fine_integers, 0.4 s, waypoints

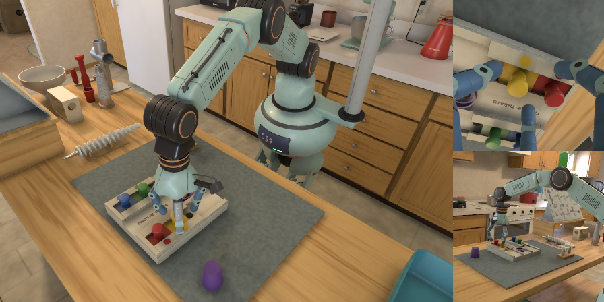R 624 130 91, 2 1 -100, 99 -13 2, 63, tips 0 -40 146, 34 20 146, -34 20 146. Base. Camera 894 508 626, -59 -53 -61, -68 73 3
62363,13002,9149,23531,20695,412,6265,0,-3964,14615,3391,1956,14640,-3399,1953,14630,0,0,0

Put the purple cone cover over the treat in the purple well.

63387,22164,11149,27242,15406,1615,6466,0,-4038,14609,3514,2039,14629,-3521,2036,14618,-47,-40,2
